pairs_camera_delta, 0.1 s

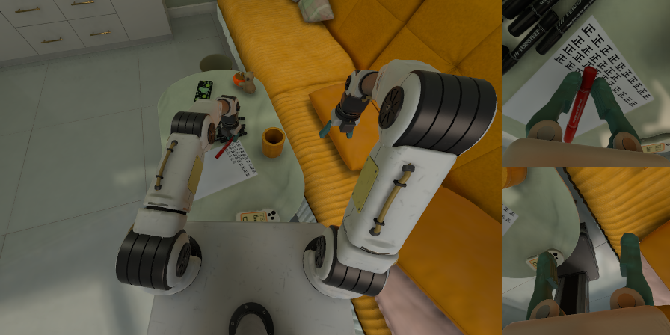R 273 -108 709, 0 49 87, 100 2 -1, 72. L -83 -131 963, 0 49 87, 85 47 -26, 12. Camera 1313, 0 -49 -87

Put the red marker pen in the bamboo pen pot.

R: position x=+0 y=+0 z=+0 rotation rx=+0.1 ry=+0.0 rz=+0.0 | L: position x=+5 y=-3 z=-5 rotation rx=+1.7 ry=+0.3 rz=-1.0 grip=-12
